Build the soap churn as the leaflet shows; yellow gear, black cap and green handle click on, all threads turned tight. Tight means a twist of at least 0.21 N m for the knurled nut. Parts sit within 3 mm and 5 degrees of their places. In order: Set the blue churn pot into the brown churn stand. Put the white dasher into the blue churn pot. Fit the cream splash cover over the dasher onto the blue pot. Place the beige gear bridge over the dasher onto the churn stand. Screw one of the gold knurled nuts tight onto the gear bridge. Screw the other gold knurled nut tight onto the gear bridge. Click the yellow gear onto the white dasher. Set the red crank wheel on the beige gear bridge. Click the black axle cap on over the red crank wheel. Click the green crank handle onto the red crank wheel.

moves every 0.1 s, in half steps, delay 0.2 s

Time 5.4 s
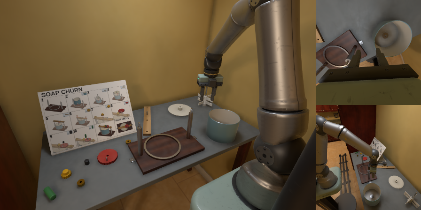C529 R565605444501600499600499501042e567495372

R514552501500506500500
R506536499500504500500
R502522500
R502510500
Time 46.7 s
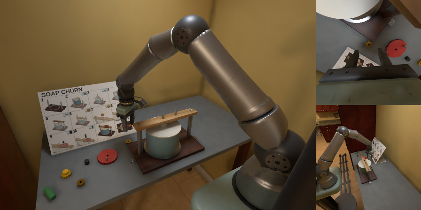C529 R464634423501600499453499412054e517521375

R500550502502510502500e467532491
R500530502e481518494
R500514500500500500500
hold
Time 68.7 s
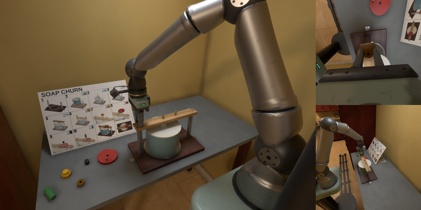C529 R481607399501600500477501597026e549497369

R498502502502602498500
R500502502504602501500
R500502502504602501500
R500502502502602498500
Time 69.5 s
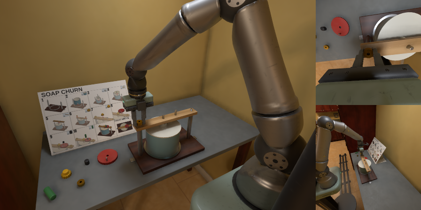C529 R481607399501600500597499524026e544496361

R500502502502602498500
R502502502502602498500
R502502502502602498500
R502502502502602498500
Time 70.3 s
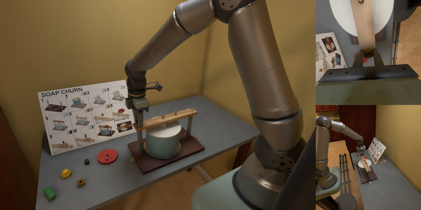C529 R481607399501600500523499403026e538496354

R502502502502566498500
R502502502502524498500
hold
hold
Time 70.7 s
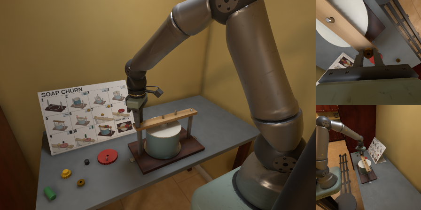C529 R481607399501600499474500404026e537497351

R502500500502500500512
hold
hold
hold
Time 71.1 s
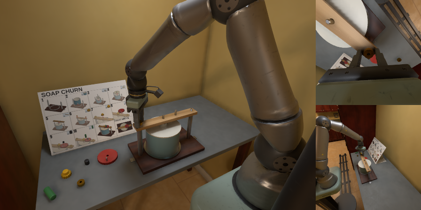C529 R481607399501600500473500404038e537496351

R500502500500482498500
R500502500500442498500
R500500500498412500500
R500498500498400500500
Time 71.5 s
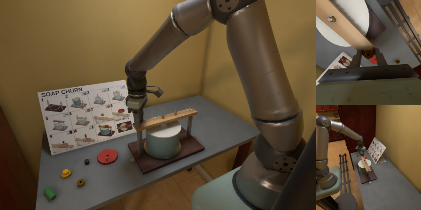C529 R481607399502600501493501400038e537496352

R500500500498398500500
R500500500498398500500
R500500502498398500500
R500500500498398500500
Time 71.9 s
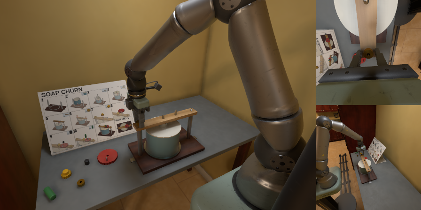C529 R481607399502600500565499424038e540496355

R500500500498400500500
R500500500498400502500
R500500500498398500500
R500500500498398500500
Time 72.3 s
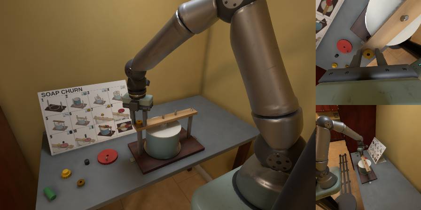C529 R481607399501600500600499492038e542496359

R500500500498398500500
R500500500498398500500
R500500500498398500500
R500500500498400500500
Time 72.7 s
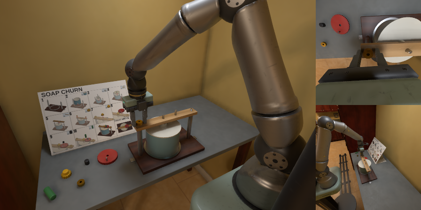C529 R481607399501600500576499566038e545496363

R500500500498400500500
R500500500500398500500
R500500500500398500500
R500500500498398500500
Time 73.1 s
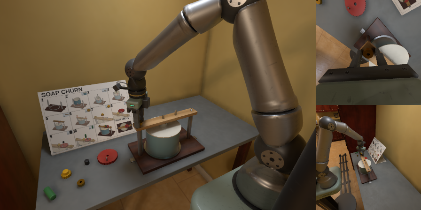C529 R481607399501600500507499600038e547497366

R500500500498398500500
R500500500498400500500
R500500500498400500500
R500502500498398500500
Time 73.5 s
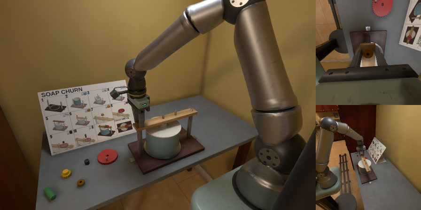C529 R481607399501600500435501576038e550498371

R500500500500398500500e517510528
R500500500500400500500
R500500500498398500500
R500500500498398500500
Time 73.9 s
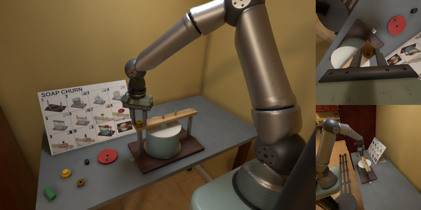C529 R481607399502600501400501508038e553500377

R500500500498400500500
R500500500498398500500
R500500500498414500500
R500500500500456500500
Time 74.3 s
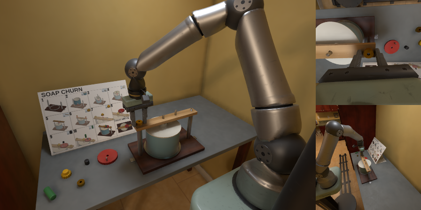C529 R481607399502600500425501434038e557502383

hold
hold
R500500500498500500462
hold
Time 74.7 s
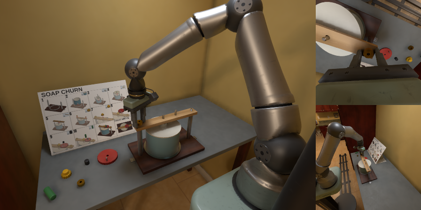C529 R481607399501600501439502421038e557503385

hold
hold
R500500500502518500500
R500502500502560500500
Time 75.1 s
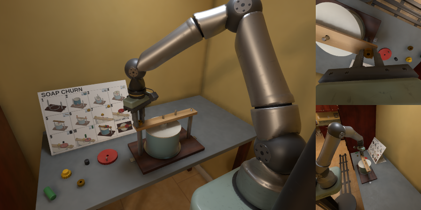C529 R481607399502600500439501421027e557504385

R500502500502596500500
R500502500502608500500
R500502500502608500500
R500502500502608498500
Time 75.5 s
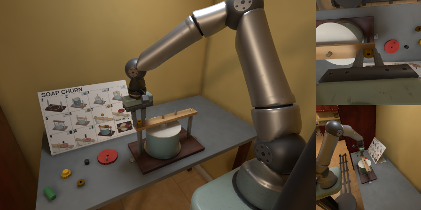C529 R481607399501600500404501472027e555501380

R500502500502608498500
R500502500502608498500
R500502500502608498500
R500502502502608500500
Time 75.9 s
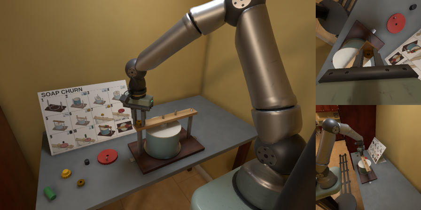C529 R481607399501600500415501552026e551498373

R500502502502608500500
R500502502502608500500
R500502502502608500500
R500502502502608500500
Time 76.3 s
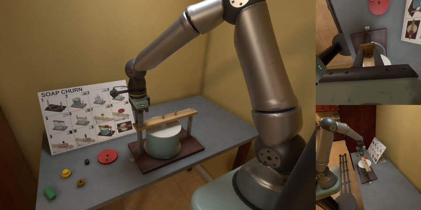C529 R481607399501600500481500598026e548497368

R500502502502608498500
R500502502504608499500
R500502502504608499500
R500502502504610501500
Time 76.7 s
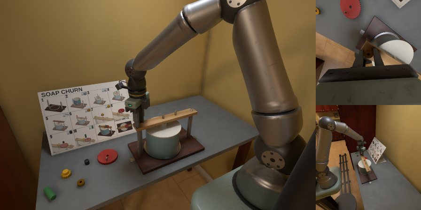C529 R481607399501600500560499580026e545497364

R500502502504610501500
R500502502502608498500
R500502502502608498500
R500502502502608498500
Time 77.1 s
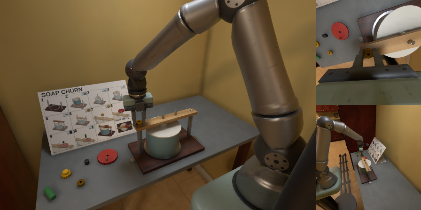C529 R481607399501600500600499508026e543496360

R500502502502608498500
R500502502502608498500
R500502502502592500500
R500500502502548500500
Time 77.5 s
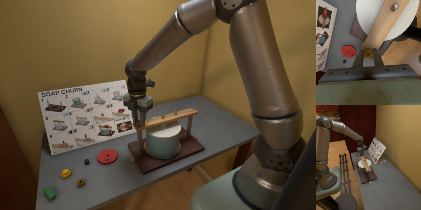C529 R481607399501600500573499431026e540496356

hold
hold
R500500502500514500500
R500500502502530500500
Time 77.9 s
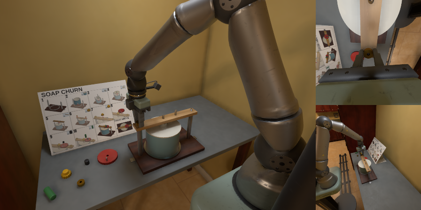C529 R481607399501600500556499417026e539496355

R500500502502536500500
R500500502502536500500
R500500502502534500500
R500500502502534500500
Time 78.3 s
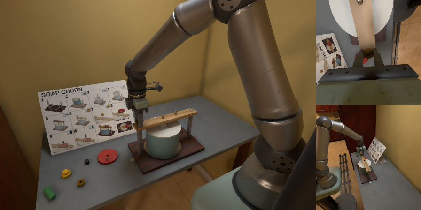C529 R481607399501600500533500406026e538496354

R500500502502536500500
R500500502502536500500
R500500502500536500500
R500500502500534500500
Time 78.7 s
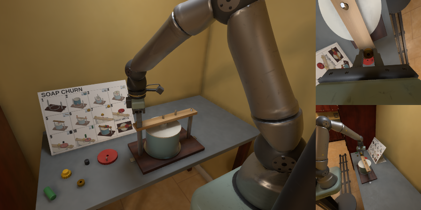C529 R481607399501600500506500400025e538497352

R500500502502536500500
R500500502502536500500
R500500502500528500500
R500500500500492500500
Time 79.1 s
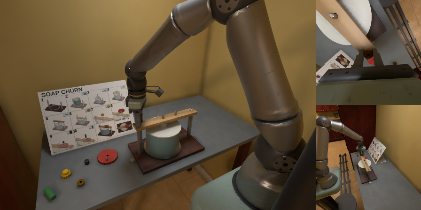C529 R481607399501600500481500402025e537497351

hold
hold
hold
hold
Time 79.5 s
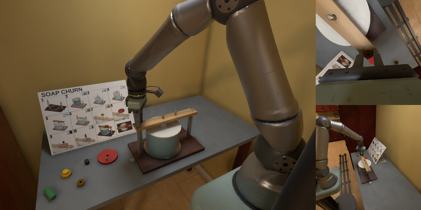C529 R481607399501600500483500401025e537497351

R500500500500508500500
R500500500500520500500
R500500500500518500500
R500500500500510500500
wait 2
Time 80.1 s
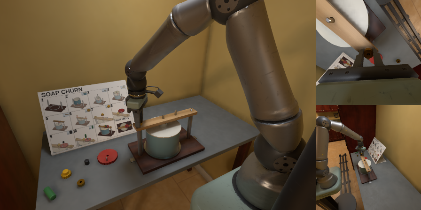C529 R481607399501600500476500403025e536497351

R500500500500504500521
hold
hold
hold
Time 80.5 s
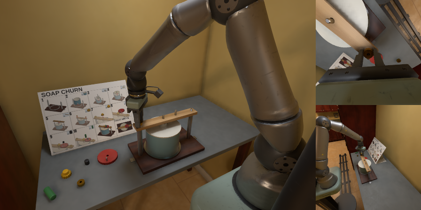C529 R481607399501600500474500403046e536497351

hold
hold
R500490500
R500476500
R495458495
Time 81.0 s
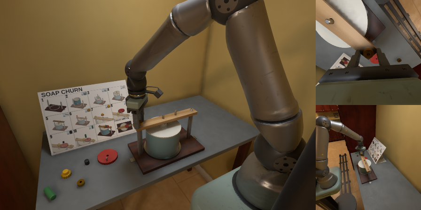C529 R481606399501600500474500404046e537497351

R482450488500498500500
R453478470500486500500
R424516451500474500508
R413544445500466500500
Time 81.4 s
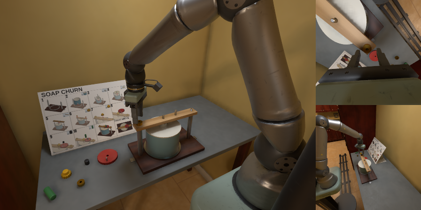C529 R478598397501600500475500403046e538496348

R419556446500460500500
R425562449500456500500
R426564452500456502500
R428564454500454502500
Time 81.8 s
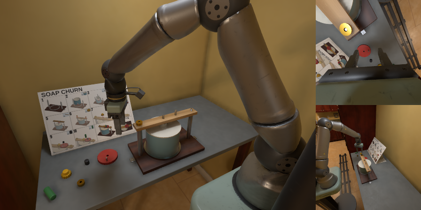C529 R460608385502600500503500400054e525503348

R430566455500454502500
R430570455500454502500
R434572455500456502500
R437570460500462502500
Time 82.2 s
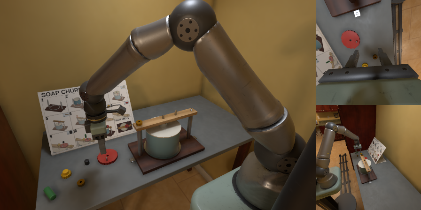C529 R444623375501600500538500408054e511515349

R442568463500468502500
R453562470500476500500
R464552476500484500500
R479538485500492502500
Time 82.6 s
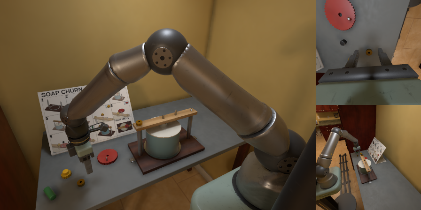C529 R430639366500600500562500422054e500528348

R489524494
R496510497
hold
R500500500
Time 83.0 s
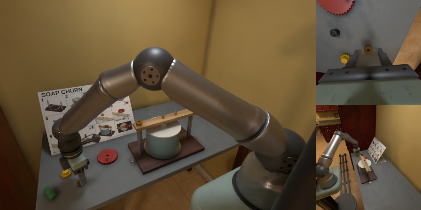C529 R426646363500600500567500425054e497533348

hold
R500502500
R500510500
R500520500
R500526500
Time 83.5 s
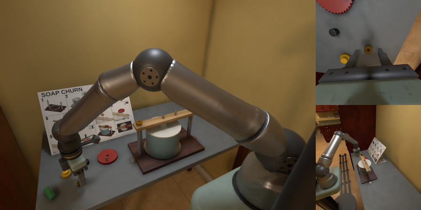C529 R426647363500600500566500425054e496534348

R500524500500498500500
R500516500
R500510500
hold
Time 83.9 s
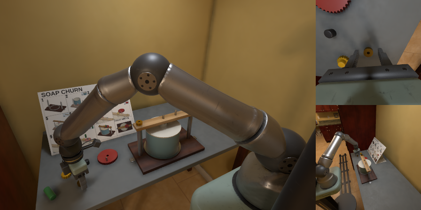C529 R426652363500600500567500426054e495537348

hold
R500500500500500500460
R500500500500500500460
R500500500500500500460
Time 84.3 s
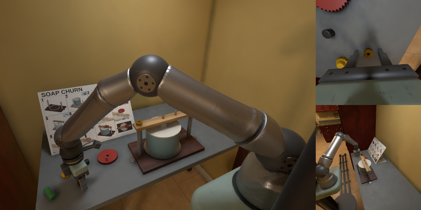C529 R426653363500600500567500426054e495537348

R500500500500500500490
R500500500500500500490
R500500500498500500490
hold
hold
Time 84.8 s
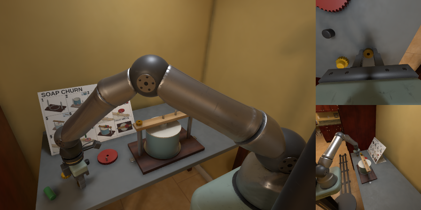C529 R426653363500600500567500426027e495537348

hold
hold
R500488500
R502474500
R502450500
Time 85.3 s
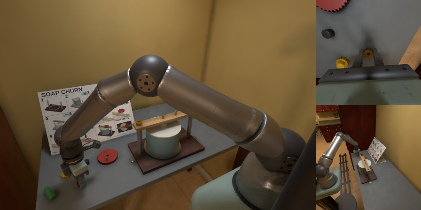C529 R426652363500600499567499426027e495537349

R505426503
R518404512500490498500
R534392522500478498500
R551396531500470500500e567422522
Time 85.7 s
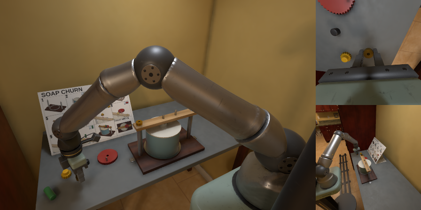C529 R428636364500600500569500428027e501527348

R566408536500464500500
R574420544500462498500
R580430548500458498500
R586438549500456500500
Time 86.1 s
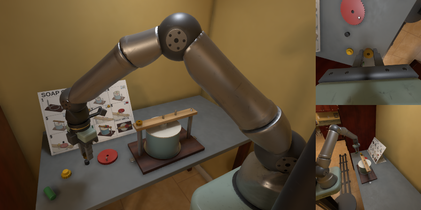C529 R439617371500600500584500445027e517510353

R589446552500454498500
R589452553500452498500
R591458554500452498500
R593462554500450500500
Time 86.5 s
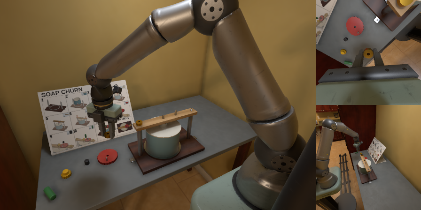C529 R458604382500600501597500477027e534499356

R593468554500450500500
R592472556498450498500
R594474557500450498500
R596478557500450498500
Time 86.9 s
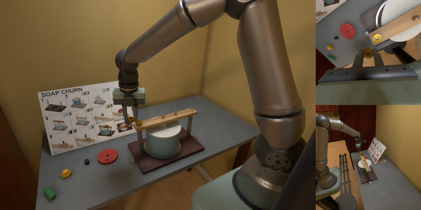C529 R479596394499600501599500516027e550492356

R596482557500452498500
R598486559500454500500
R600488560500454500500
R602494560500458498500
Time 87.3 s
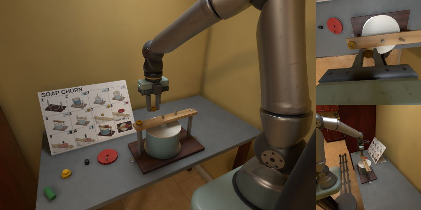C529 R501591407500600501586500551027e561489354

R600500560500460498500
R598506558500464500500
R593512554500470500500
R576520547500480498500
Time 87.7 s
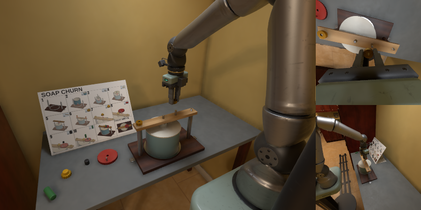C529 R523591421499600500566500575027e567488354

R554526534500488498500
R533526519
R514522509502498500500
R505512503
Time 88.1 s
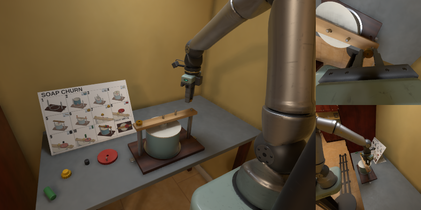C529 R539595430500600500555500583027e568489359

R500504500
hold
hold
hold
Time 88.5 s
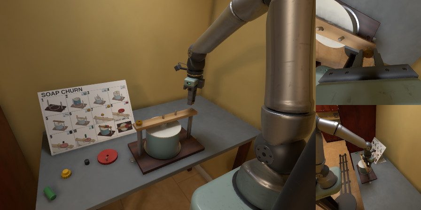C529 R540598430500600501555499584027e568490360

R502504498
R504508499
R504510499498500500500
R502510498
